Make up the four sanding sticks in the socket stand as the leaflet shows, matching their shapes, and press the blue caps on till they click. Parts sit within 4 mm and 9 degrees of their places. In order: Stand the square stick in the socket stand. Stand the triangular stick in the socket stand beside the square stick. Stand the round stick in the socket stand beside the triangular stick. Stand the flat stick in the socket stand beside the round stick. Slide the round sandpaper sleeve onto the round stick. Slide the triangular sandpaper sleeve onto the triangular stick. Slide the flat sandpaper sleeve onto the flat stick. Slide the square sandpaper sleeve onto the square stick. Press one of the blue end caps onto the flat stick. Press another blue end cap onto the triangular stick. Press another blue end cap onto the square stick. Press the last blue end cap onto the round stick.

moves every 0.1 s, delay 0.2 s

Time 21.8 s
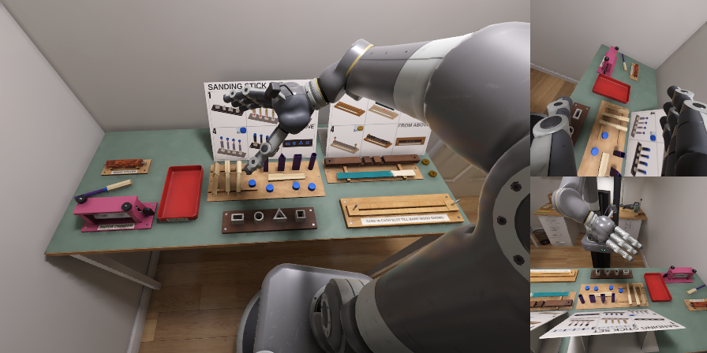C555 R490598351418558502480467592152t500408676i530590678m500590678r470590678e544522257

hold
B497500504
B490500515
B480499531
B470499545
R498499497 B462498555
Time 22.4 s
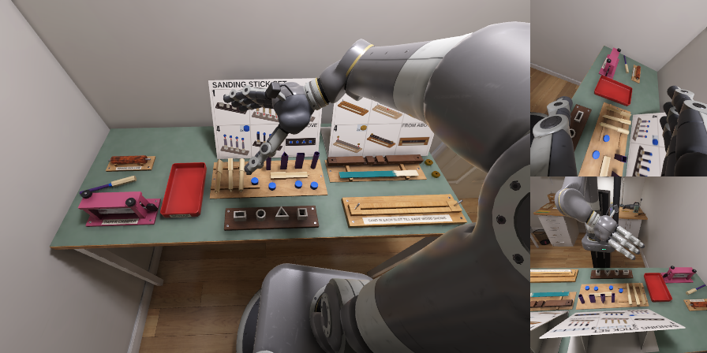C555 R490598351418557502480467592152t500408676i530590678m500590678r470590678e544522258

B456498563
B453497568
R500500500 B452497571
B454497569
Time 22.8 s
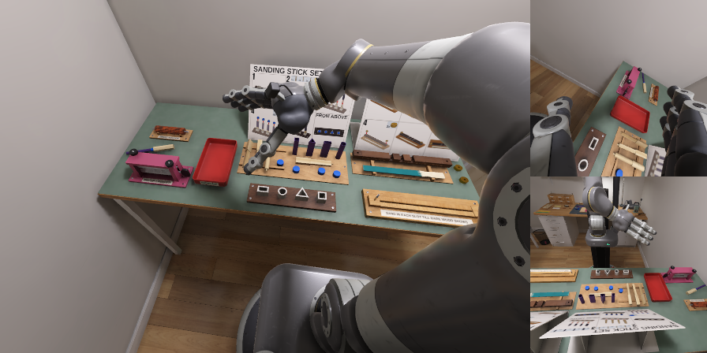C555 R490598351418558502480467592152t500408676i530590678m500590678r470590678e544522257

B457497563
B462498555
B469498543
B479499531
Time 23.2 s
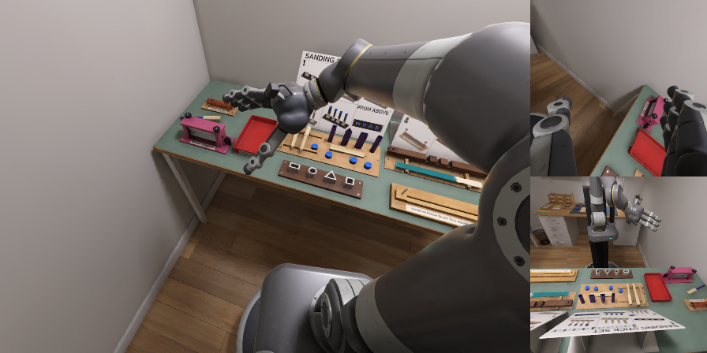C555 R489598351418558502480467592152t500408676i530590678m500590678r470590678e545522260

B489499516
R503500502
R502500502
hold
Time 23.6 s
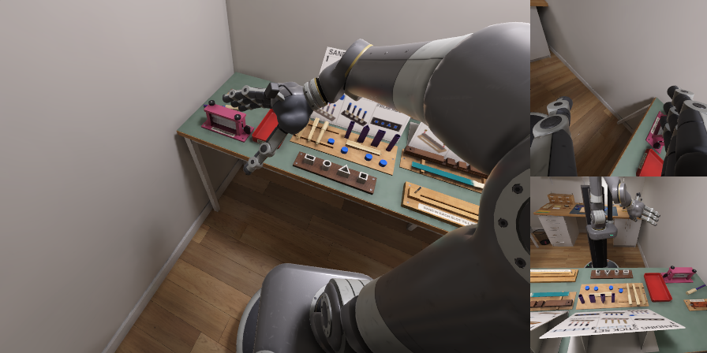C555 R490598351418558503480467592152t500408676i530590678m500590678r470590678e544522258

hold
R500500499
hold
hold
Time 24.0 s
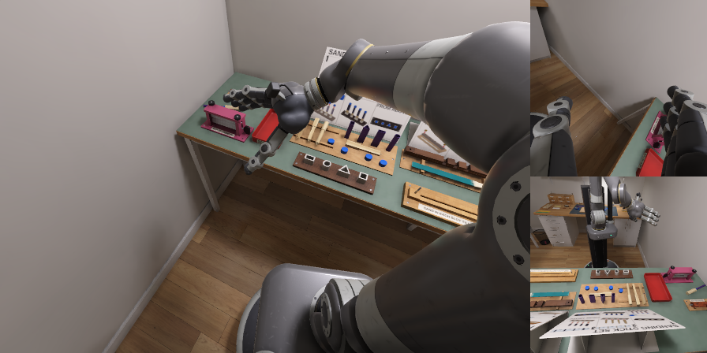C555 R490598351418558502480467592152t500408676i530590678m500590678r470590678e544522258

hold
Ri500502499r500502499 B500500500
Ri500511495r500511495
Ri500517491r500517491
Ri500523487r500523487
Ri500521487r500521487
Ri500518487r500518487
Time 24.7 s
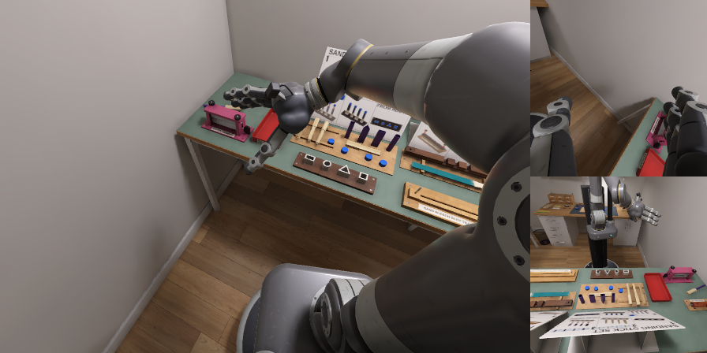C555 R490598351418558502480467592152t500408676i530599674m500590678r470599674e544522257

hold
hold
Ri500503497r500503497
R501497501500501499500t500509500m500492500
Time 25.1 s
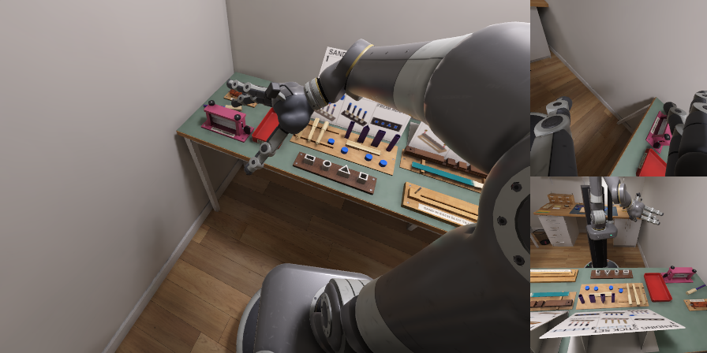C555 R490598351418558502480467592152t500407676i530622659m500590678r470622659e544522257

R502492502499503497500t500512500m500488500
R505492507497505495500t500511500m500489500
R511497515496507493500t500509499m500490499
R518505524494511489500t500508499i500503497m500489499r500503497
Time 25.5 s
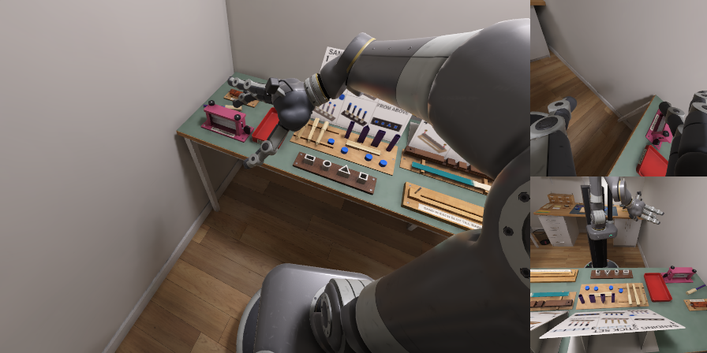C555 R491595353421561505482470594137t500418677i530622660m500579679r470622660e544522256

R523512530493517485500t500507499m500489499
R524516532493521483500t500506500m500488500
R525518533493524482500t500507500m500487500
R524519533494526483500t500508500m500487500
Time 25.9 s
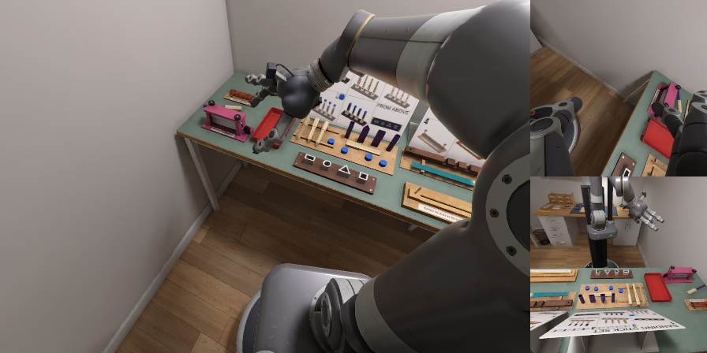C555 R499599363434574512497481598117t500426676i530621660m500567678r470621660e544522259

R522519532496527483500t500509500m500487500
R521519530497527484500t500509500m500487500
R520519529498527486500t500509500m500488501
R520519529500527488500t500509500m500488500
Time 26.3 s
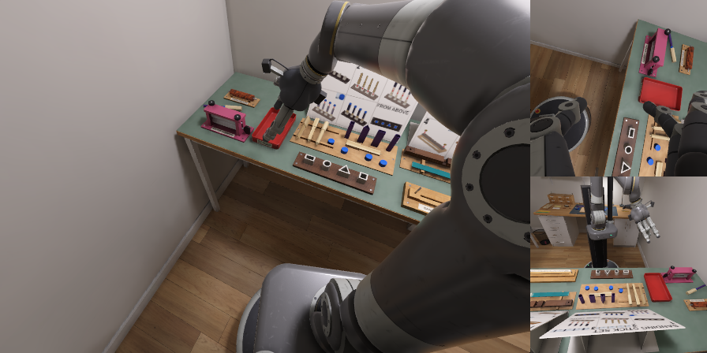C555 R512609379466591526536487593090t500435676i530621660m500549678r470621660e544523266

R520520528501527490500t500510500m500488500
R521521529502528491500t500510500m500488500
R522523532503529492500t500510500m500488500
R524525534504531494500t500511500m500488500e488509531
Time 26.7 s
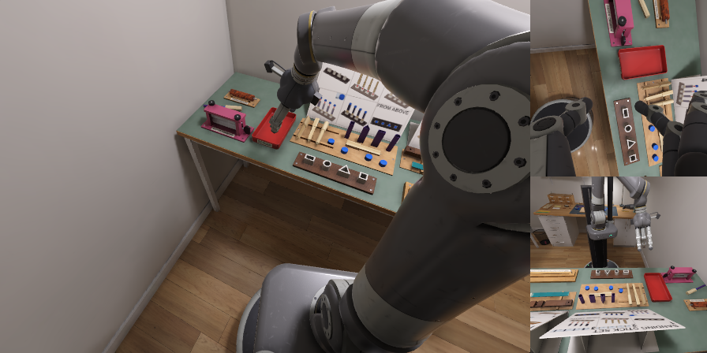C555 R520617391490594533564481574069t500444676i530621660m500537678r470621660e543524273

R526526535506531496500t500512500m500489500e486511533
R526527535507530498500t500512500m500495500
R528528536507529501500t500512500m500496500
R528529536507527503500t500513500
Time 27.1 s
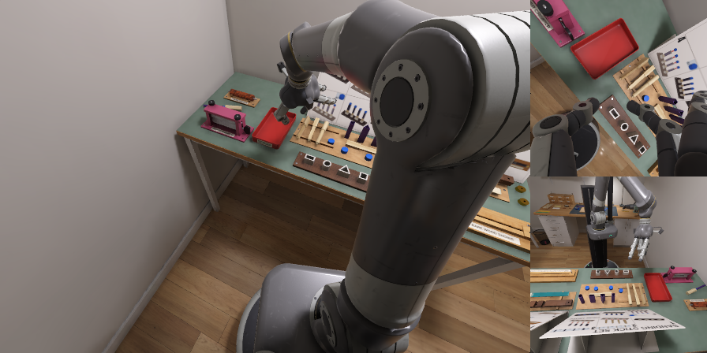C555 R533629408515591538591472531040t500458676i530621660m500522678r470621660e538529291

R528529536507525504500t500513500
R528529535508524505500
R529530535508522506500t500507498i500502498m500489496r500502498
R527530533507519506500t500504500i500504497m500501500r500504497
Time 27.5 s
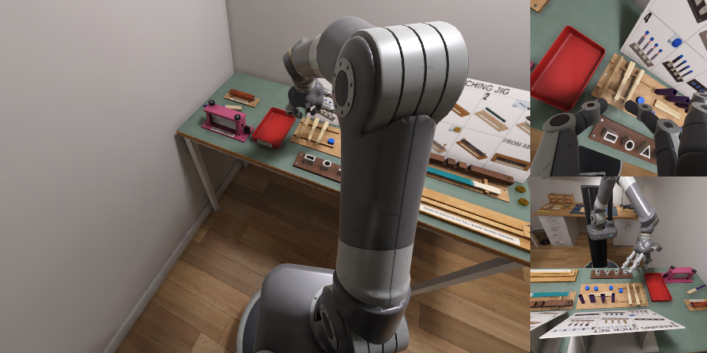C555 R546641424525589539597477490025t500472676i530621660m500520678r470621660e534538308

R523530528505516505500t500507498i500503497m500492497r500503497
R518528521504512504500t500514495i500499501m500484493r500499501
R511522512504508503500t500501500i500502498m500504501r500502498
R505516505503505502500
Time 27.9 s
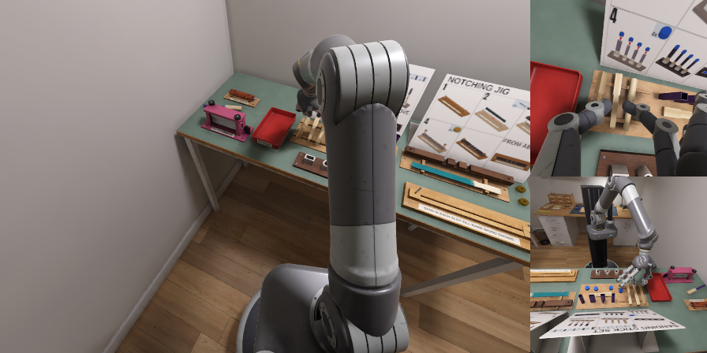C555 R555653435527588539593486467013t500478675i530623659m500514676r470623659e534546319

R501508501m500513505
R500503500i500503497r500503497
Ri500504496r500504496
hold
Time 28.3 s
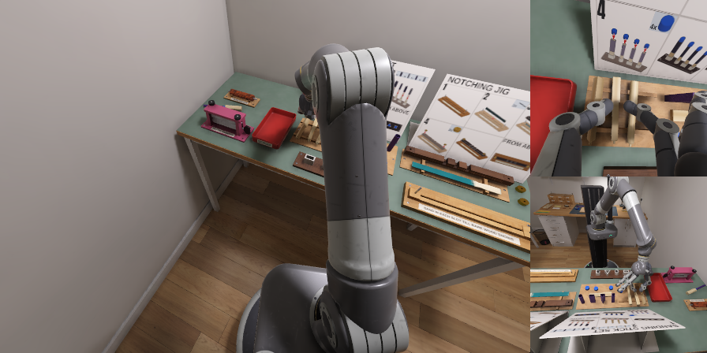C555 R557658438527588540591489461018t500478675i530622660m500519678r470622660e533551324

hold
hold
R500506500
R499513499
R498519498
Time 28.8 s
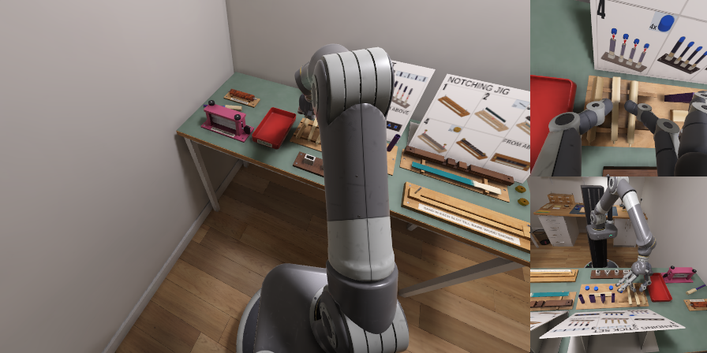C555 R557659438527588540591489461019t500478675i530622660m500520678r470622660e533551324

R498521498
R499520498
R500516499
R500513499
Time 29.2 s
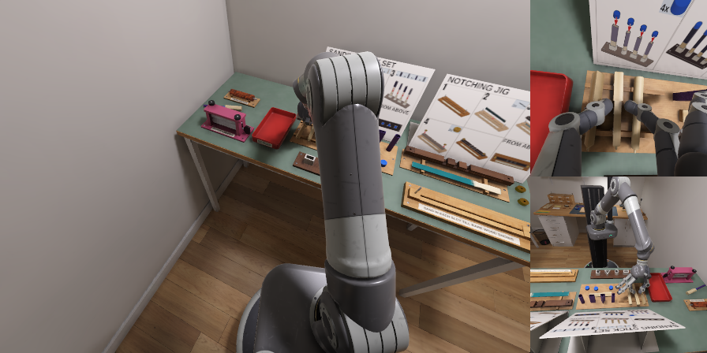C555 R556667437527588540591489461019t500478675i530622660m500520678r470622660e532553326

R500511500t500503501i500503497m500496500r500503497
R500506500t500504501m500495500
Rt500504500m500495500
Rt500505500m500495500
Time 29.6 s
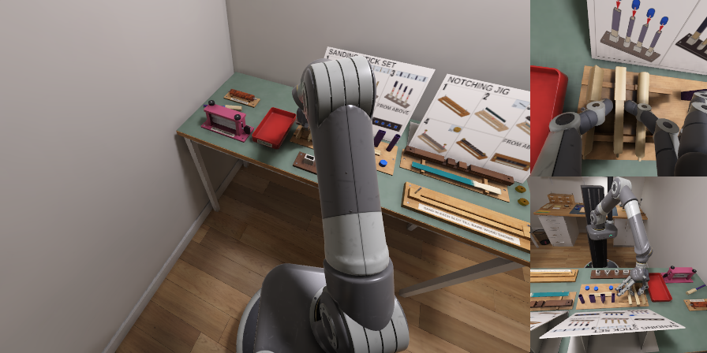C555 R556673437527588540591489461016t500479676i530621660m500519678r470621660e531556328

Rt500501500m500499500
Rt500511495i500502498m500483492r500502498
Rt500521489i500498501m500467482r500498501
Rt500529485i500495504m500458474r500495504
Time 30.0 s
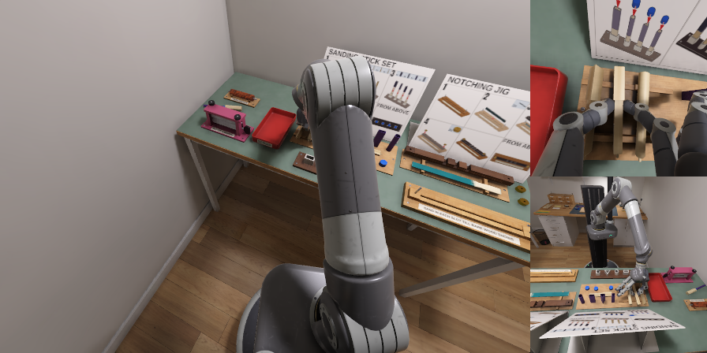C555 R556673437527588540591489461011t500481676i530621660m500516679r470621660e531556328

Ri500494505r500494505
Ri500495504r500495504
R500499500i500496503r500496503
R500493500
R500485500499500500500
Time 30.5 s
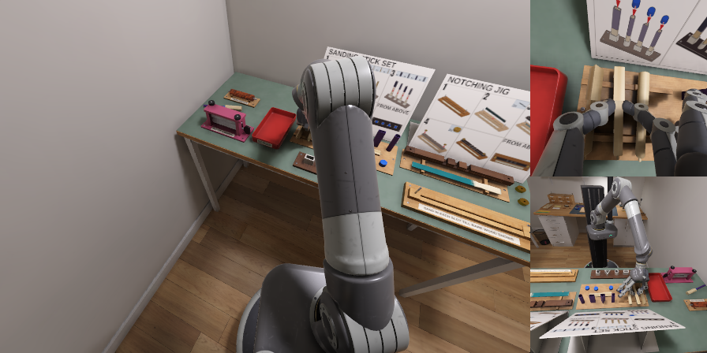C555 R556673437527588540591489461007t500484675i530612668m500514677r470612668e531556328

R501478497496498499500
R504474494493495497500
R509476484488491495500i500498501r500498501
R514478475483488494500e516489492
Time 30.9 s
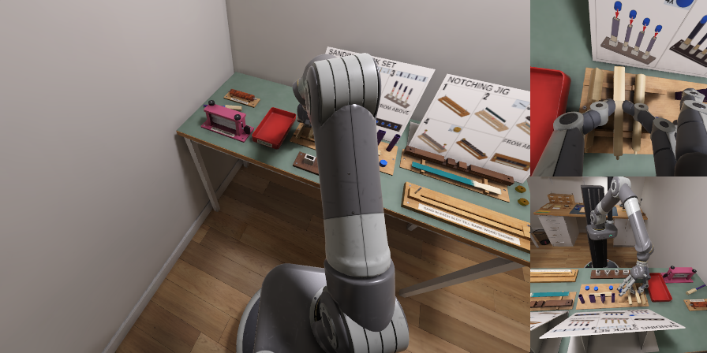C555 R556667437527588538592488462007t500484675i530609669m500514677r470609669e532554326

R518482470480485492500
R520484468477483491500i500497501r500497501
R518488467475483491500i500496502r500496502
R517489468475483490500i500495503r500495503
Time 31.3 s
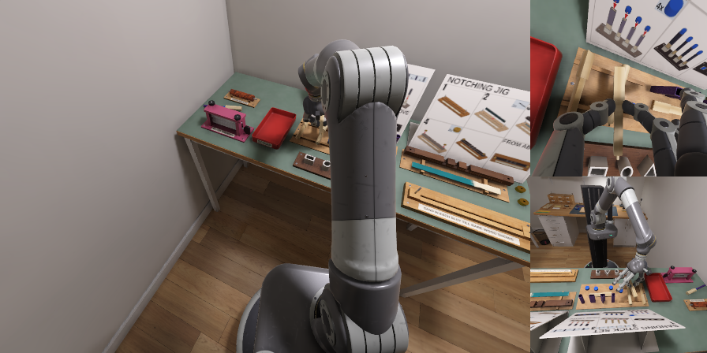C555 R562657427531593522595472484007t500484675i530607671m500514677r470607671e537549323

R517490469475483490500i500494503r500494503
R516491470475483490500
R516492469475483490500
R516493469475483490500i500497501r500497501
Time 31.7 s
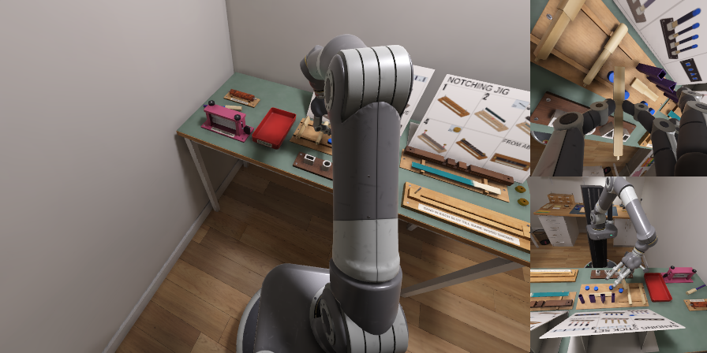C555 R570652412541591498589460522007t500484675i530602674m500514677r470602674e538549323

R516494469475482490500
R516495468475482490500i500497501r500497501
R517495466475483490500
R518495464475483489500
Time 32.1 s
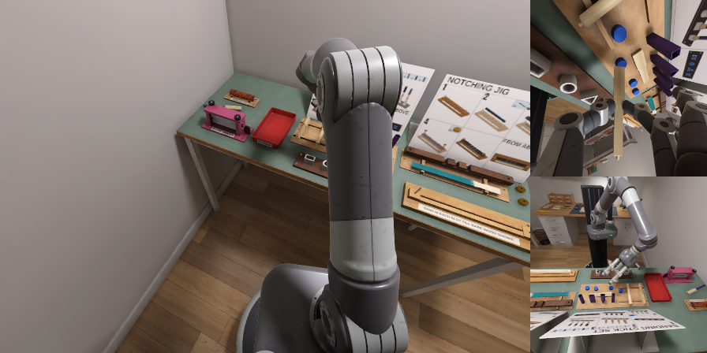C555 R577648398557580480572463558007t500484675i530597676m500514677r470597676e535550323

R519497462476483490500
R519499462478485491500
R516503468483488492500
R512507476487491494500
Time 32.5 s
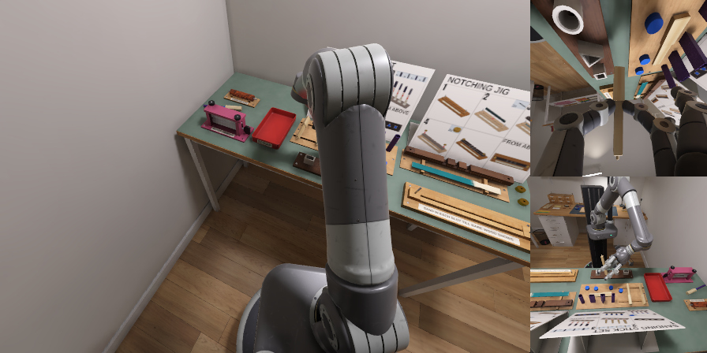C555 R585646382574561471549481585007t500484675i530595676m500514677r470595676e531548320

R507511486491494496500
R503512494494496498500
R500508499497498499500
hold
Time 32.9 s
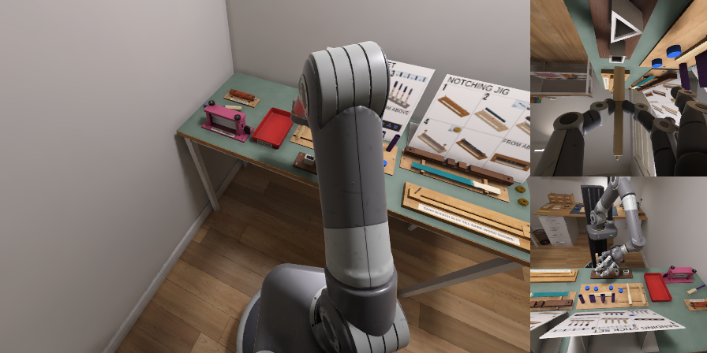C555 R591648371583548472535496594007t500484675i530595676m500514677r470595676e528547319

hold
hold
hold
R502504499501501500500
R503507498
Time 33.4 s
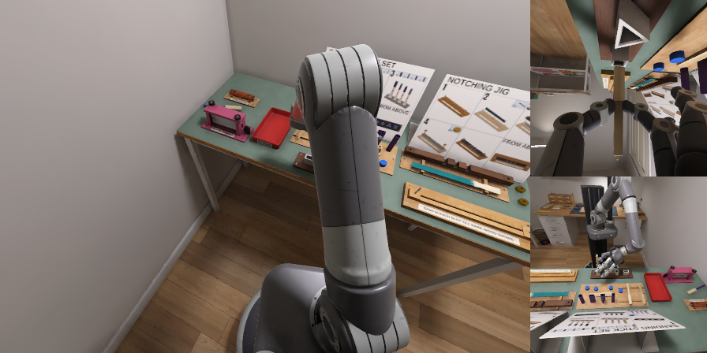C555 R591650371584547472533498594007t500484675i530595676m500514677r470595676e527548320

R502508499
R501507499
R500508500
R500510500
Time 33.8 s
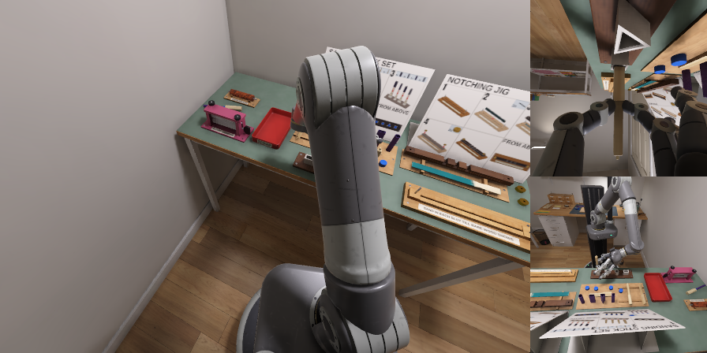C555 R592653370583547471534497594007t500484675i530595676m500514677r470595676e528550322

R500512500
R500512500
R500511500
R500508499e504504504
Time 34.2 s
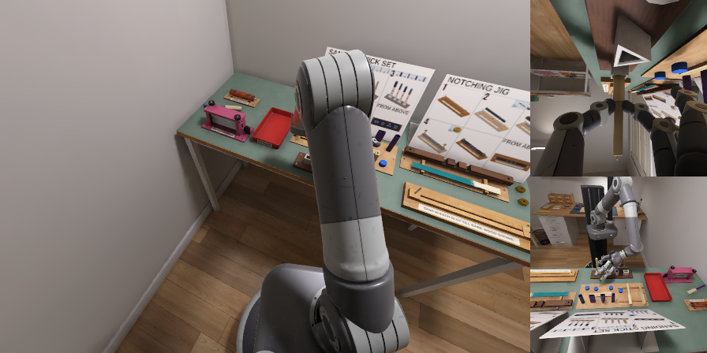C555 R592658370583547471534497594007t500484675i530595676m500514677r470595676e527553324

hold
R501501500
hold
R500501500
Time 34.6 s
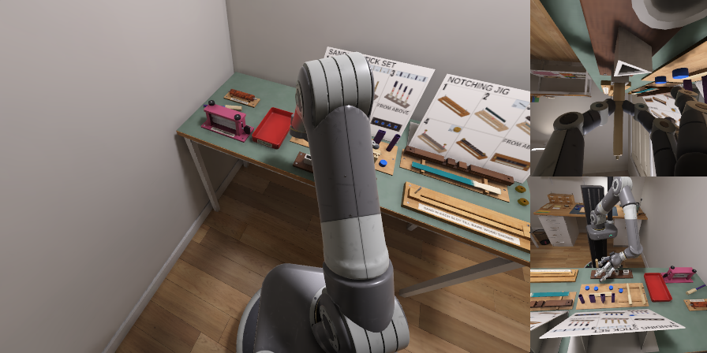C555 R592660370583547471534497594007t500484675i530595676m500514677r470595676e528553325

R500500500
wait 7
Rt500525487m500460476
Rt500512495m500479491
Rt500499500m500499500
Rt500498500m500501500
Rt500498500m500503500
Rt500497500m500503500
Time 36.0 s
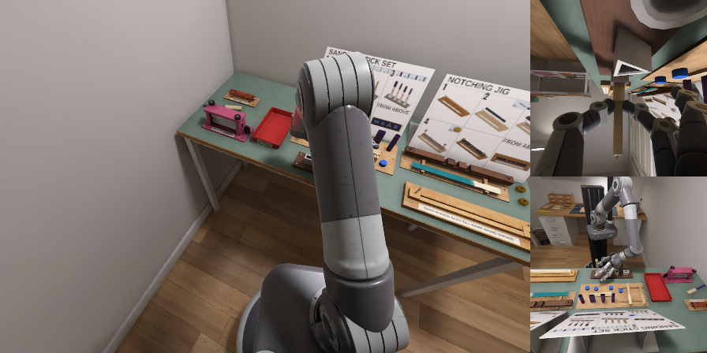C555 R592660370583547471534497594010t500482675i530595676m500515678r470595676e528553325

hold
hold
Ri500514492m500502500r500514492
Rt500499500i500520489m500502500r500520489
Rt500498500i500520488m500502500r500520488
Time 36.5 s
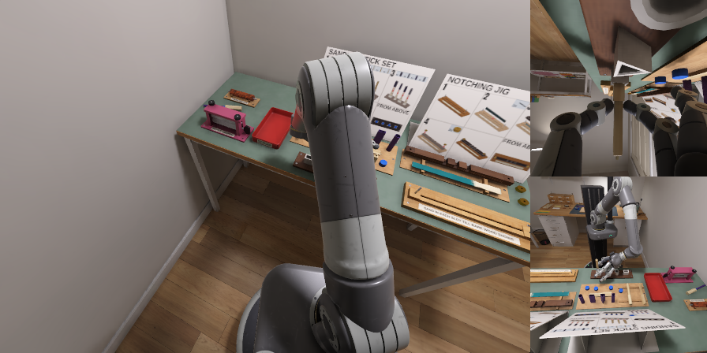C555 R592660370583547471534497594016t500479675i530595676m500518678r470595676e528553325

R498498501i500516489r500516489
R495496502i500511492r500511492
R491493502i500507494r500507494
R489490503500501500500i500503497r500503497
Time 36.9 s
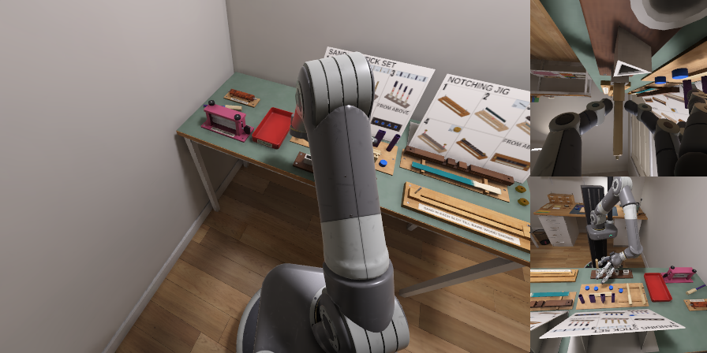C555 R591659371583547471534497594020t500477675i530619662m500520678r470619662e528553325

R489489504500500501500i500503497r500503497
R492492503499499501500
R495495502
hold
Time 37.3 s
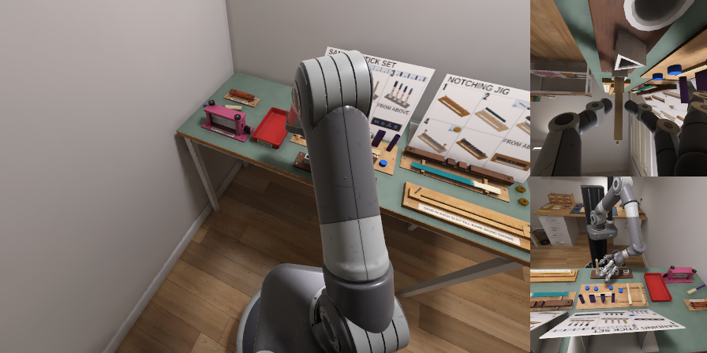C555 R587656372583548471534497594020t500477675i530621661m500521678r470621661e527552323

R500500500
hold
hold
Rt500495503m500505502
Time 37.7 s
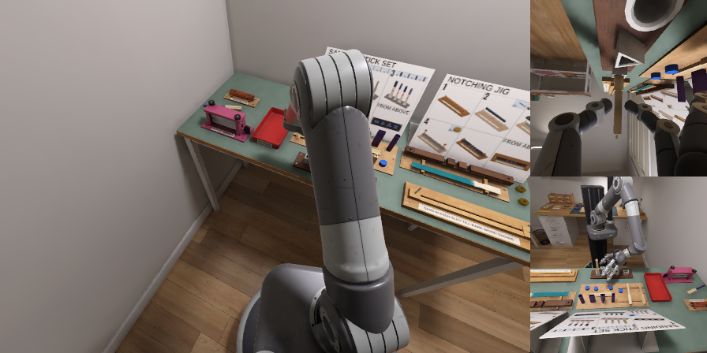C555 R586655372583548471533498594020t500477675i530622659m500521678r470622659e526551323

Rt500478507m500523506
Rt500457507m500546505
Rt500441500m500557499
Rt500448494m500548494
Rt500468493
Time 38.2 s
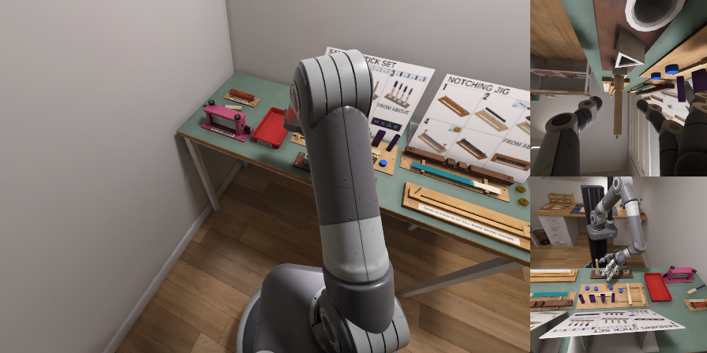C555 R586655372583548471533498594080t500450683i530622659m500553685r470622659e526551323

Rt500485494
hold
Rt500498498i500502498m500500499r500502498
R499499501499500501500t500507499m500491500
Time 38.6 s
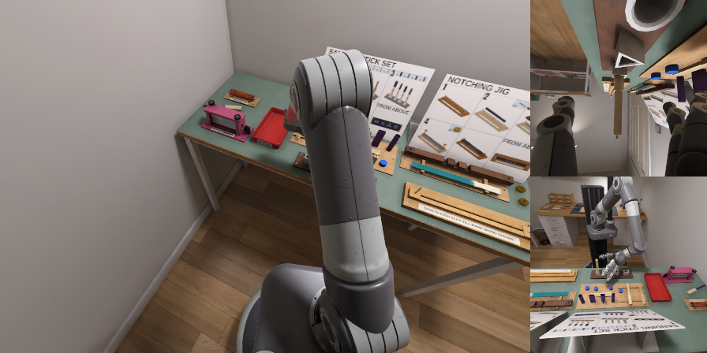C555 R586655372583548471533498594152t500410677i530622659m500590678r470622659e526551323

R497497502499499502500t500511500m500488500
R494496504498499503500t500511500m500489500
R492495506497498503500t500509499m500489499
R491496510496497504500t500507499m500489499
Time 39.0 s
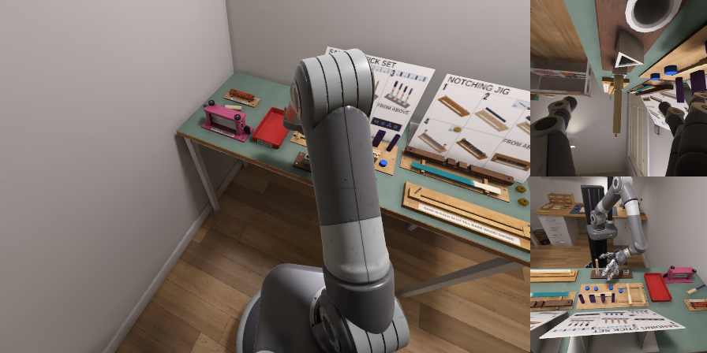C555 R585654373582549472533500595139t500417677i530621660m500580679r470621660e526551322

R490497513496496506500t500506500m500489500
R489498516495495507500t500506500m500488500
R487499518493494509500t500507500m500487500
R486500520492493510500t500508499m500488500
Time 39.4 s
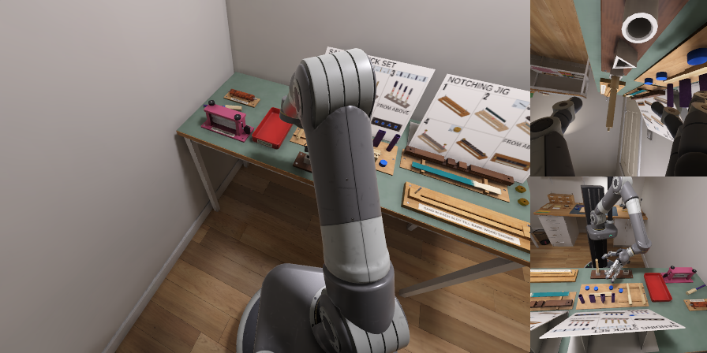C555 R581652378580554473527508596117t500426676i530621660m500566678r470621660e526551322

R487500522492492511500t500509499m500488500
R487501522493492512500t500509500m500488497
R488501521493492512500t500509500m500488492
R489501520493491512500t500509500m500487486
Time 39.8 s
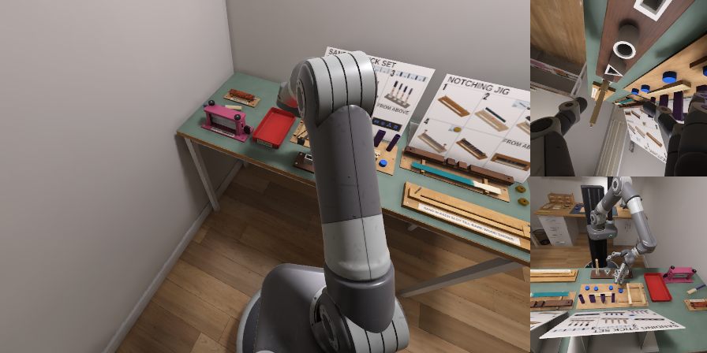C555 R574653387574563474514524596093t500435676i530621660m500551678r470621660e528552324

R489501520493490513500t500510500m500488486
R490501520494490513500t500510500m500489490
R490502520495490512500t500510497m500490496
R490503519495490512500t500512490m500491499
